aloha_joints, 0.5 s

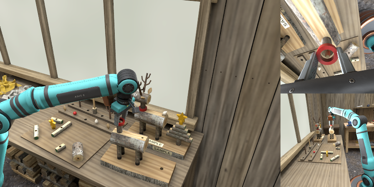R joints 50 15 65 9 108 -134, 538 -519 263, 1 21 -98, -100 7 0, 42. Base. Camera -161 -1076 930, 73 47 -50, 55 -84 1
[0.874, 0.268, 1.137, 0.154, 1.884, -2.339, 0.38, 0.000, 0.000, 0.000]

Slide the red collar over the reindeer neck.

[0.863, 0.248, 1.175, 0.129, 1.839, -2.339, 0.29, 0.000, 0.000, 0.000]
